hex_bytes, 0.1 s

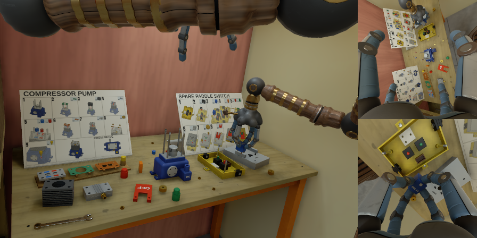R 358 463 1224, -2 100 6, 74 -3 67, 25, tips 0 -23 176, 27 0 178, -1 22 176, -27 0 178. L 75 -5 917, 23 78 58, 82 16 -55, 195, tips 0 110 179, 110 0 179, 0 -110 179, -110 0 179. Camera 601, 3 29 96, 99 -11 0

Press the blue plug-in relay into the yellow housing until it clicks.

88670D8358167ED875F278008008008008008008008008008008008007FF800800800800800000800800800800800800800800800800800800
